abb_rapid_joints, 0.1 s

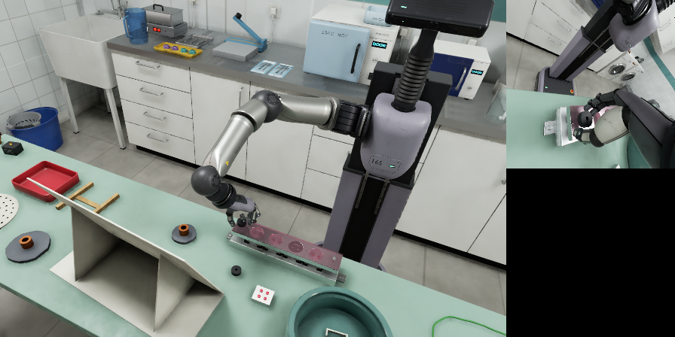R joints 117 46 37 61 149 99 44, 473 -315 77, 1 -1 -100, -70 72 -1, 32, tips 13 17 104, 20 61 105, 5 62 105, -8 34 55. Torso joints 728. Base. Camera 1072 -44 765, -74 -30 -61, -42 91 5
MoveAbsJ [117.4,46.5,36.8,60.6,149.1,99.2,44.3], vmax, fine, tool0;
g_MoveTo 32.3;
Set_thumb [13.0,16.8,104.3];
Set_index [20.3,61.3,105.5];
Set_middle [4.7,62.1,104.8];
Set_ring [-8.3,34.1,55.0];
Set_torso [728.2];
Set_base [0.0,0.0,0.0];

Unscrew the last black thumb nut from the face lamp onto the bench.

MoveAbsJ [128.8,58.0,30.3,74.4,153.9,78.5,76.0], vmax, fine, tool0;
g_MoveTo 32.0;
Set_thumb [13.2,17.1,104.3];
Set_index [20.3,61.5,105.5];
Set_middle [4.7,62.2,104.7];
Set_ring [-8.3,34.2,54.9];
